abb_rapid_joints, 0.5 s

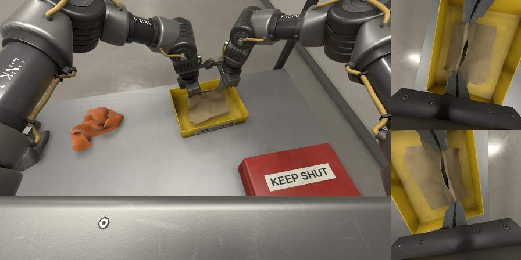R joints 92 11 -117 71 -55 5 47, 640 -110 107, 16 12 -98, 94 27 19, 3. L joints 95 -2 -125 76 -49 1 96, 606 7 107, 23 -11 -97, -94 -27 -19, 2. Torso joints 796. Base. Head 0 61. Camera 116 0 674, 48 0 -87, 0 -100 0
T_ROB_R: MoveAbsJ [91.5,11.0,-116.7,71.2,-54.8,4.5,46.8], vmax, fine, tool0;
T_ROB_R: g_MoveTo 2.7;
T_ROB_L: MoveAbsJ [95.4,-2.1,-124.7,75.9,-48.5,1.3,96.3], vmax, fine, tool0;
T_ROB_L: g_MoveTo 2.4;
Set_torso [796.2];
Set_base [0.0,0.0,0.0];
Set_head [0.1,61.0];

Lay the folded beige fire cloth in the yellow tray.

T_ROB_R: MoveAbsJ [87.4,6.8,-118.6,60.3,-51.8,6.4,42.2], vmax, fine, tool0;
T_ROB_R: g_MoveTo 0.1;
T_ROB_L: MoveAbsJ [90.8,-2.5,-126.4,68.2,-45.0,1.8,91.0], vmax, fine, tool0;
T_ROB_L: g_MoveTo 0.0;
Set_base [-0.2,0.0,0.0];
